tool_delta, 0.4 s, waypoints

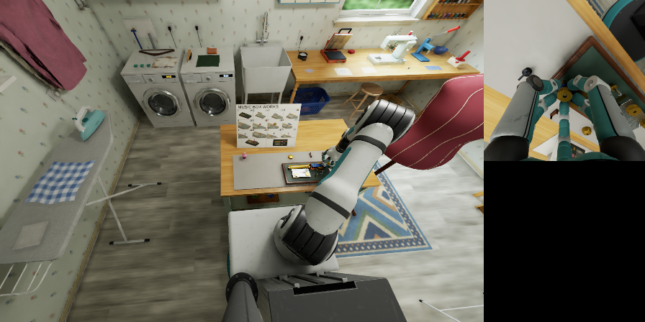R 549 859 531, 0 100 0, -99 0 16, 29, tips 0 -23 147, 21 -7 147, 12 18 147, -14 18 147, -21 -7 147. Base. Camera 941, 1 84 54, 100 -1 0

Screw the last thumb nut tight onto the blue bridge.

R500500499500499409492t500506500i495502500m497496500r501499500l506502500 B500500500
